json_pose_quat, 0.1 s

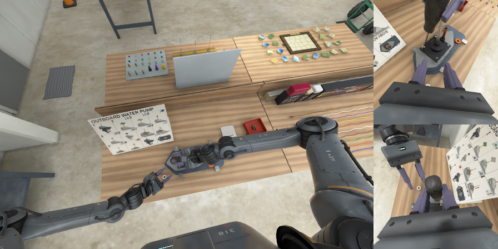R 311 30 250, 13 76 -64, 95 8 29, 33. L 255 94 168, 37 -67 -64, -87 -49 0, 42. Base. Head -12 69. Camera 215 -11 966, 35 -7 -93, -20 -98 0
{"right": {"position": [0.311, 0.030, 0.250], "rotation": [0.207, -0.568, -0.706, -0.370], "gripper": 0.033}, "left": {"position": [0.255, 0.094, 0.168], "rotation": [0.213, 0.781, -0.460, 0.365], "gripper": 0.042}, "base": [0.000, 0.000, 0.000], "head": [-0.202, 1.200]}

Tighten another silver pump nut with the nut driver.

{"right": {"position": [0.318, 0.028, 0.250], "rotation": [0.215, -0.572, -0.699, -0.371], "gripper": 0.000}}
